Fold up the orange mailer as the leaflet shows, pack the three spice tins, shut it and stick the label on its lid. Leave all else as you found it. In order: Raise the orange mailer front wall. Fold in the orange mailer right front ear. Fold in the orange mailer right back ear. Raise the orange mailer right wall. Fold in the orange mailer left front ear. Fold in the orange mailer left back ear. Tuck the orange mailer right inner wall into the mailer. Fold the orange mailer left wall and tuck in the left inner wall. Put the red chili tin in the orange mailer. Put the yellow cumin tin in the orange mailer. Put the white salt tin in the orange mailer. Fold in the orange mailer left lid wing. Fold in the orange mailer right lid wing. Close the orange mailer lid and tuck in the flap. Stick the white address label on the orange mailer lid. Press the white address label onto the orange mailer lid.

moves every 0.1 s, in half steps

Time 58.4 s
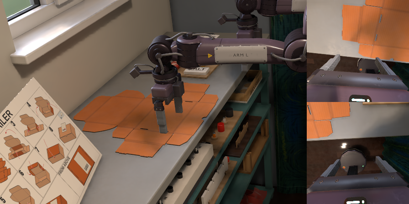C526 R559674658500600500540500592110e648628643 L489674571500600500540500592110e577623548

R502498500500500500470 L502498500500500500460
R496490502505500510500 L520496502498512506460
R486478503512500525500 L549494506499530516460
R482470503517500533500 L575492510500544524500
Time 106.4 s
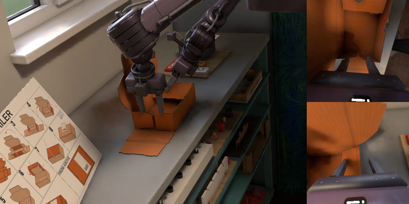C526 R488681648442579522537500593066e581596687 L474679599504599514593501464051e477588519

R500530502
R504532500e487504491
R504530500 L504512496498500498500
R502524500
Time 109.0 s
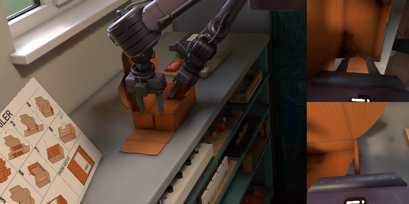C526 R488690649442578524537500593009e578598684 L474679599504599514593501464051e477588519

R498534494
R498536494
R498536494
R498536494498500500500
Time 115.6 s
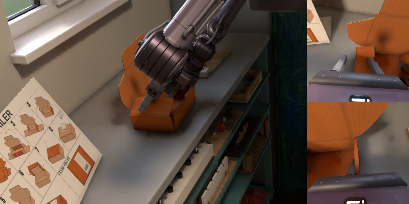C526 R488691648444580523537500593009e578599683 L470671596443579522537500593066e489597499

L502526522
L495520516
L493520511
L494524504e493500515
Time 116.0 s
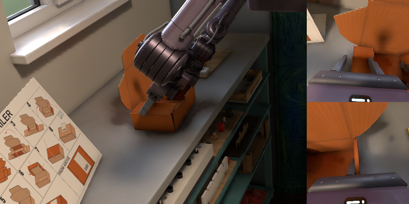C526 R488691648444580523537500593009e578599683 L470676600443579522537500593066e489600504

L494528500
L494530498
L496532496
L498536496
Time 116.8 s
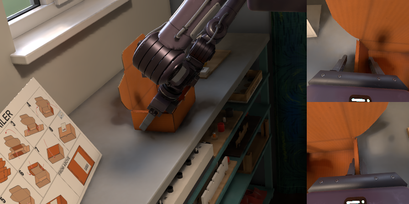C526 R488691648444580523537500593009e578599683 L468688600443579522537500593066e488601509

L502510500
hold
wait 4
L500500496
hold
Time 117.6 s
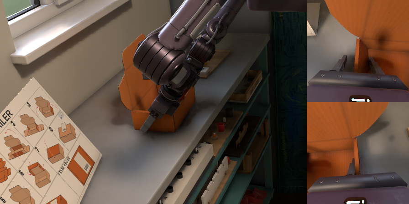C526 R488691648444580522537500593009e578599683 L469690600443579522537500593067e488602510

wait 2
L500500498500500500460
L498502498500500500460
L498502498500500500460
hold
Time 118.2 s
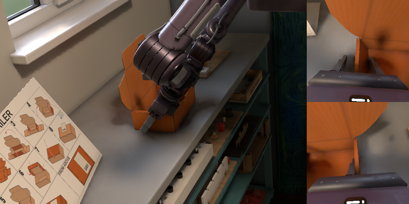C526 R488691648444580522537500593009e578599683 L469690600443579523537500593064e488602510

hold
L500498498500500500460
L500496498500500500465
hold
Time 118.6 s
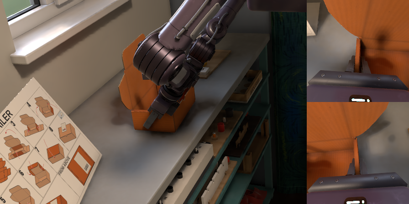C526 R488691648444580522537501593009e578599683 L468690599443579522537500593010e489602509

hold
hold
hold
L504498504500500500497
L502502504
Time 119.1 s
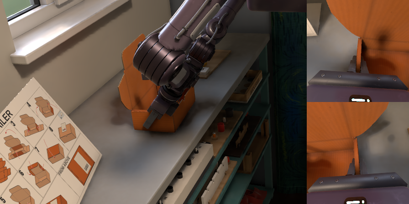C526 R488691648444580522537500593009e578599683 L468690599443579522536501593009e489602509

L502508504
L502512504
L504518504
L504524504500502500500
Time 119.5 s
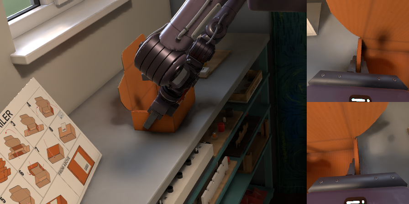C526 R488691648444580522537500593009e578599683 L468690599443579522536500593009e489602510

L504532504
L504536502500502500504
L504538502
hold
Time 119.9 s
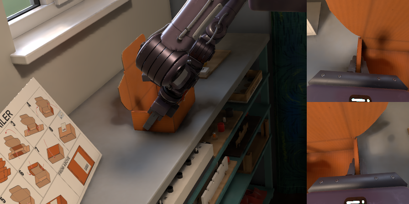C526 R488691648444580522537500593009e578599683 L468691599443579522536501593009e489602510

hold
L504530502
L504522504
L504516504e493498511
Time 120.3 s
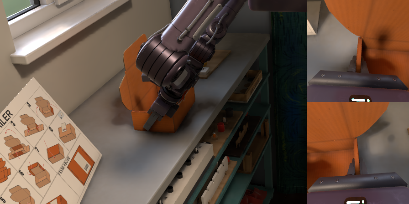C526 R488691648444580522537500593009e578599683 L468691599443579522536500593009e489603510

Re490500497 L504510504
L504508504
hold
hold
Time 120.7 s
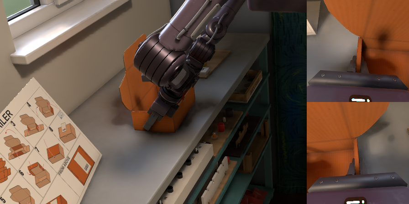C526 R488691648444580522537500593009e578599683 L468691599443580521536501593009e489602510

R502508502502500504540 L502506504502502502540
R502500504502500504540 L502504504502502502540
R502496504500500504540 L502500504502502502540
R502494502500500506540 L504498502500500502540
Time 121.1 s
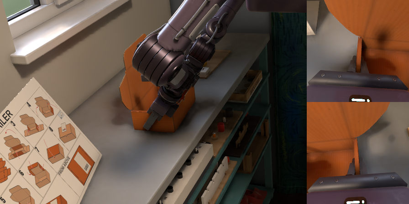C526 R488691648444580522537500593016e578598684 L468691599444580522537500593009e488602510

R502490500502500504540 L504494500500500502540
R504484498502500502540 L504486500502500502540
R510452495500500502540 L508460495500500502540
R518422497500500502540e524472526 L513434491500502502535
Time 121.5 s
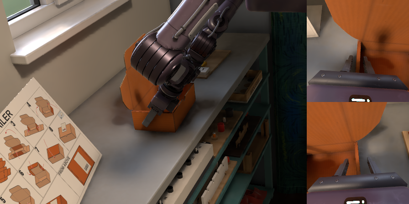C526 R489683648443579523537500593064e580597686 L469684599443579522537500593039e488601508

R528416520500500498538e539464533 L523418480498508500500
R534428550498502494500e555464534 L529414466496516498500
R531460586495504492500e554464530 L536434441494530494500
R523492613495506490500e544464525 L538458419489544491500
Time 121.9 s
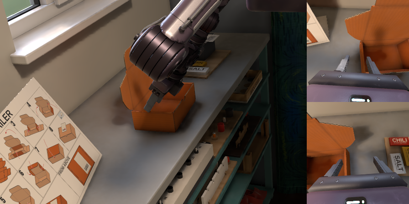C526 R496671662447582522539501592095e591588693 L476668589450582529553502585052e489592493

R509508624497506490500e527470516 L539470407487550489500
R497514625497504490500e511478511 L541472403487550489500
R491516623495504490500e496486506 L541476407487550489500
R489518621495504490500e484492503 L540478415487546489500
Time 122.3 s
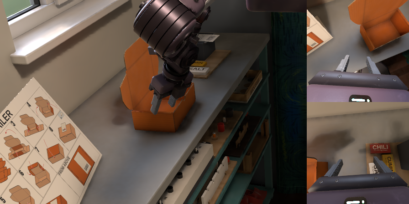C526 R495674690454586521542500591095e595583696 L484662568469588536581504559052e495571473

R489518617495504490500e476496500 L533482431489536491500
R490514611497504492500e470498498 L524486448494526494500
R495510591498504494500 L514494471496516496500
R501508562498504494500 L505500490
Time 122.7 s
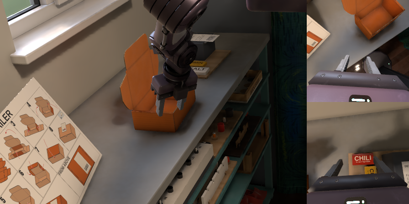C526 R493677712460589520545501589095e590582696 L488659559479591536590504544052e502559466

R501502534 L500500498500500500500
R501500512
hold
L504500498
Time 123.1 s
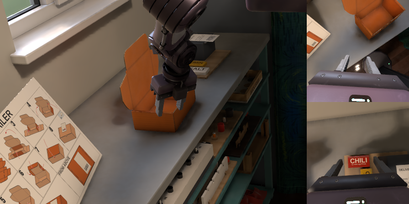C526 R493678715461590520545500589095e589582696 L488659559479591536590504544052e502559466

hold
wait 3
L502500500
hold
hold
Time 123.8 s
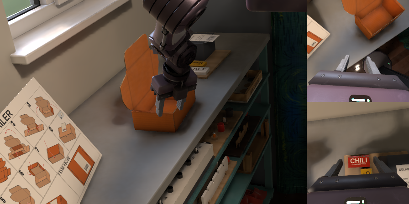C526 R493678715461590520545500589095e589582696 L488659559479591536590504544052e501559466

R502520500500502500500
R500540502
R500540502500502500500
R500530500
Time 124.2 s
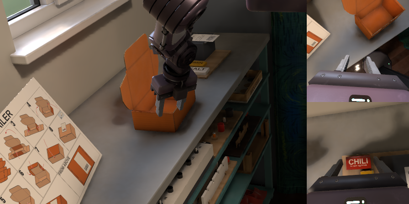C526 R493685716461590520547500588095e586585694 L488659559479591536590504544052e501559466

R504526498
R504520500
R504516500
R502514498
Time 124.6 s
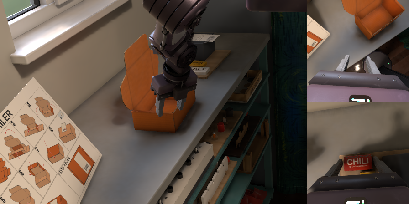C526 R493690716461590520547500588095e585588692 L488659559479591536590504544052e501559466

hold
hold
hold
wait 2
R504498502
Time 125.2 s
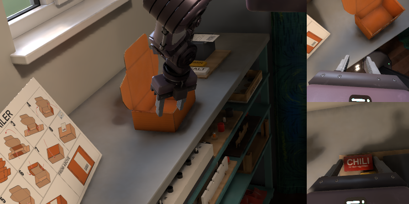C526 R493691716461590520547500588095e584588692 L488659559479591536590504544052e501559466

hold
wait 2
R502498498500500500460
R502498498500500500460
R502498500500500500460
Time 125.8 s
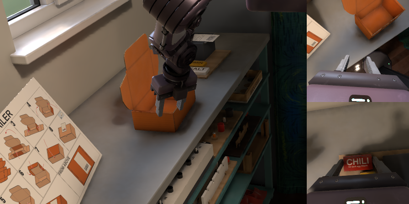C526 R493691716461590520547500588087e584588692 L488659559479591536590504544052e501559466

R502498500500500500460
R502498500500500500490
R502498498500500500490
R502498498500500500490
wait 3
R502480500
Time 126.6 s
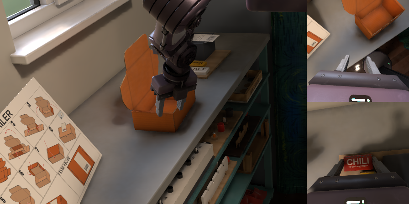C526 R493691716461590520547500588087e584588692 L488659559479591536590504544052e501559466

R502444500
R501420484e520462521
R501418458500498500500
R505436427
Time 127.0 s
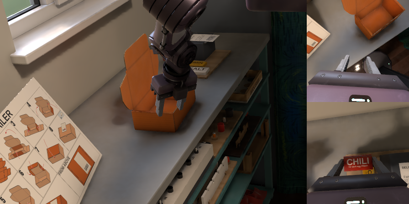C526 R493676712461590520546500589087e589581696 L488659560479591536590504544052e501559466

R511464403500496498500
R516482388500494496500
R519484386498496498500
R521482386498496498500e492506497
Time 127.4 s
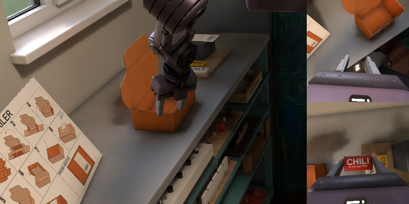C526 R496670688462590519544500590087e592582696 L488659559479591536590504544052e501559466

R519484386498494498500e482508495
R511488385e469518488
R501492386500496498500
R485498387500496496500
